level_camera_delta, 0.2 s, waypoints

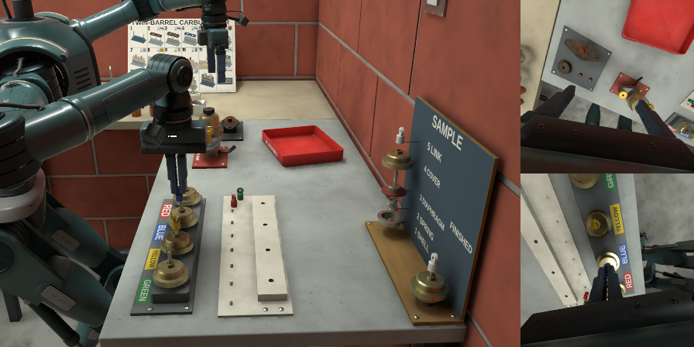R -150 392 816, 0 100 1, -100 0 -3, 4. L -119 299 1333, 0 100 0, 30 0 -96, 110. Base. Camera 504, 0 41 91, 100 0 0

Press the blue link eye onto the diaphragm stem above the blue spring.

R500504512501499500496 L500500500 B500500500
